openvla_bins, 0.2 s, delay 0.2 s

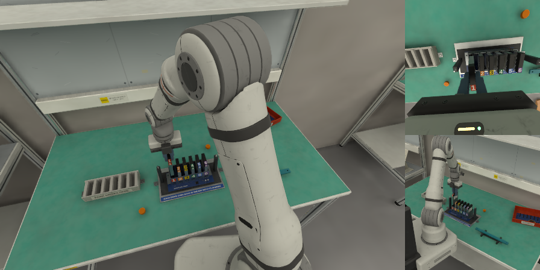R -131 88 738, 0 69 73, 97 -17 16, 13. Base. Camera 775, 0 -68 -73

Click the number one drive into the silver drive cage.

128 135 137 128 128 128 0 128 128 128
